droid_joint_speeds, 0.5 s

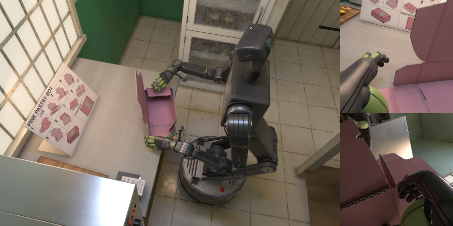R joints 10 20 -3 91 106 -66 -109, 487 -121 862, 58 62 -53, -15 71 69, 56, tips 15 12 124, 21 82 125, 4 82 126, -12 82 121, -28 84 109. L joints -18 11 8 131 38 -58 37, 396 168 845, 28 -71 -64, -94 -35 -2, 96, tips 15 36 107, 21 -129 108, 4 -130 109, -12 -130 105, -30 -123 86. Torso joints 402. Base. Camera 252 847 2075, 8 -56 -83, -98 -21 4

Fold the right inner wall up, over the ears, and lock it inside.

[0.00, 0.00, 0.00, 0.00, 0.00, 0.00, 0.00, 0.43, 0.000, 0.000, 0.000, 0.000, 0.001, 0.002, 0.000, 0.000, 0.000, 0.000, 0.000, 0.000, 0.000, 0.000, 0.000, 0.01, -0.06, -0.28, -0.02, -0.46, 0.09, 0.38, 0.00, 0.000, 0.000, 0.000, 0.000, 0.000, 0.000, 0.000, 0.000, 0.000, 0.000, 0.000, 0.000, 0.000, 0.000, 0.000, -0.001, 0.000, 0.000, 0.000]
